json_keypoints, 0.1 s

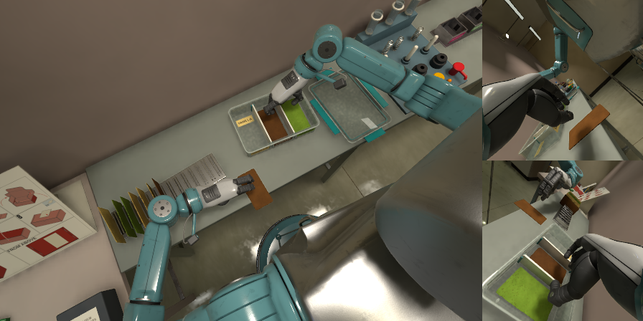R 473 -40 77, 0 -1 -100, 0 100 -1, 36, tips 15 12 112, 16 82 112, 6 43 74. L 300 157 70, 5 -64 -77, 2 77 -64, 14, tips 15 -32 125, 21 -62 126, 4 -61 126. Base. Camera 134 204 786, 32 -9 -94, -40 -91 -5
{"right": {"points": [473.4, -38.4, 197.1, 473.2, -67.6, 77.5, 473.4, -11.9, 76.8], "thumb": [15.5, 11.8, 111.5], "index": [15.7, 81.7, 112.4], "middle": [6.2, 43.3, 74.2]}, "left": {"points": [294.1, 233.4, 162.2, 300.2, 169.9, 59.1, 299.6, 143.6, 80.9], "thumb": [15.2, -32.2, 124.6], "index": [21.3, -61.5, 125.6], "middle": [3.9, -61.2, 125.8]}, "base": [0.0, 0.0, 0.000]}

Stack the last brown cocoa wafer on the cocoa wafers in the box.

{"right": {"points": [441.7, 5.1, 196.1, 442.0, -24.0, 76.5, 441.2, 31.5, 75.8], "thumb": [15.4, 11.9, 111.2], "index": [15.8, 81.7, 112.5], "middle": [6.2, 44.0, 73.9]}, "left": {"points": [300.7, 255.0, 190.6, 306.4, 199.2, 83.1, 306.2, 171.0, 103.4], "thumb": [15.3, -32.0, 124.6], "index": [21.3, -61.6, 125.6], "middle": [3.9, -61.1, 125.9]}, "base": [-0.2, -0.1, 0.000]}
